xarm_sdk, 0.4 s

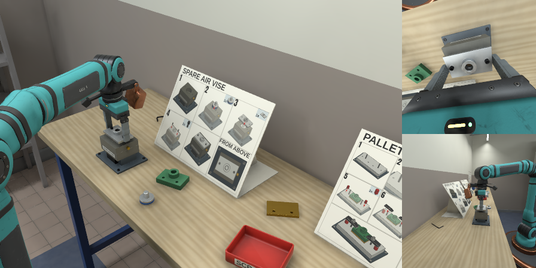R 557 256 988, 0 0 -100, 9 100 0, 99. Camera -73 -764 1678, 61 60 -52, 69 -72 -3
arm.set_servo_cartesian([557.1, 256.3, 988.0, 180.0, -0.1, 175.0])
arm.set_gripper_position(767)

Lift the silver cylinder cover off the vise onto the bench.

arm.set_servo_cartesian([556.6, 255.8, 999.9, 179.7, 0.2, 174.5])
arm.set_gripper_position(691)
